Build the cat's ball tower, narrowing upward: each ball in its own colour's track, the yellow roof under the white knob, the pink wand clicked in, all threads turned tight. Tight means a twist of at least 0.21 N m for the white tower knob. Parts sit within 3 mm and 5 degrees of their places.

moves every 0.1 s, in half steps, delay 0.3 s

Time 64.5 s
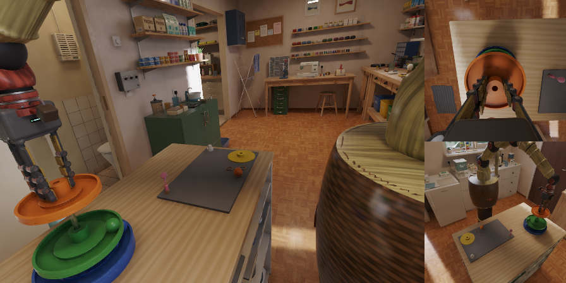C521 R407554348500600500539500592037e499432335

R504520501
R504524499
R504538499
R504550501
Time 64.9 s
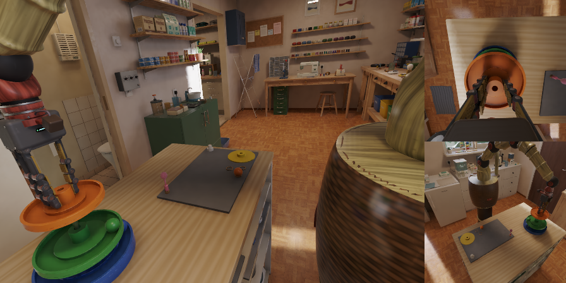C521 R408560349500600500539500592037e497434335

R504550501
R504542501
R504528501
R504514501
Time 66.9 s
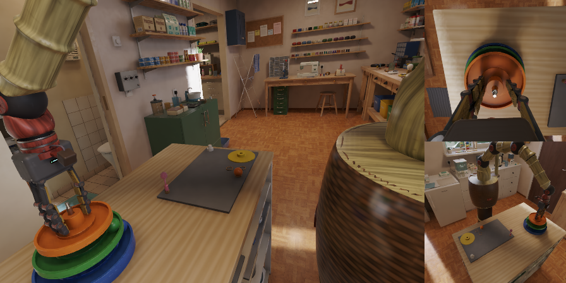C521 R408576349500600500539500592053e492444336

R513406509
R529412518
R552436539
R575468555
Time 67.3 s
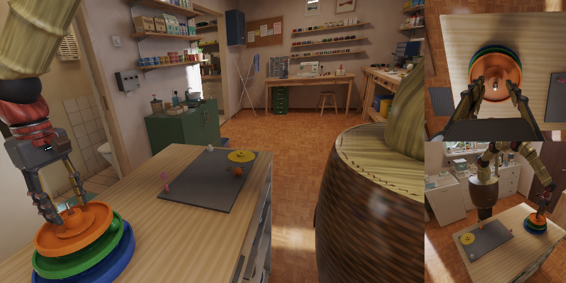C521 R408567349500600500539500592053e495440336

R587494564
R587502566
R587508564
R587510564
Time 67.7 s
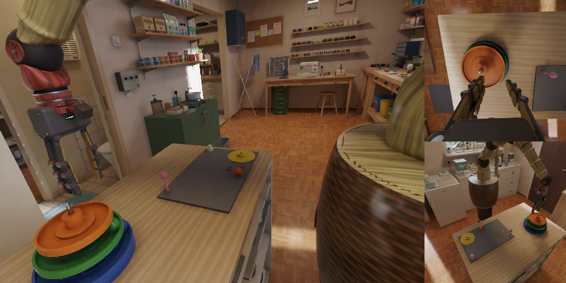C521 R420556358499600500539500592053e504427339

R588514562
R585516563500500498497
R587518564500500498497
R585520563
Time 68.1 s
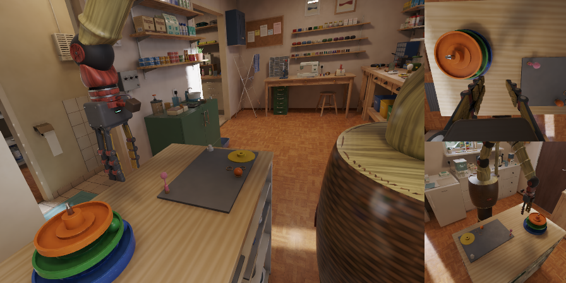C521 R439559373499600500539500592053e513421346

R586522562
R586522562502500500497
R586524562
R586524562
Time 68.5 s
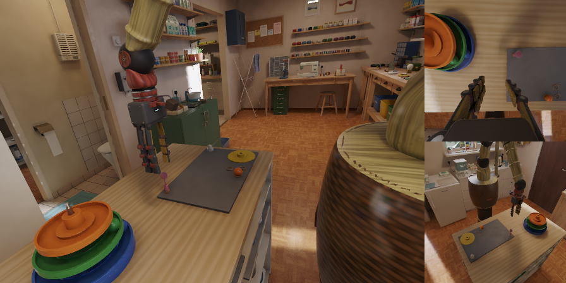C521 R457564386500600499539501592050e521418353

R584526561
R584528561
R584530561
R584530561
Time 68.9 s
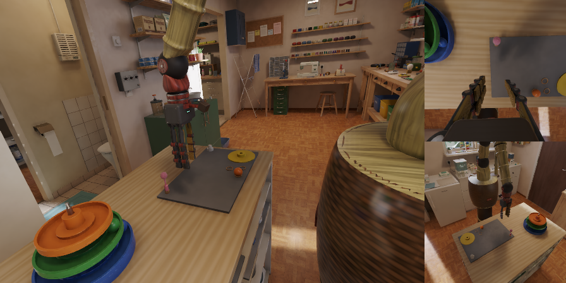C521 R475570400499600500539501592049e528418362

R582532561
R582534559
R580536558
R575536555
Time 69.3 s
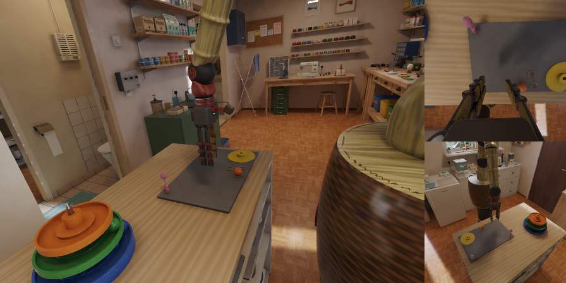C521 R493577413499600499539501592049e535420372

R562536547
R548534536
R529530520
R513522507
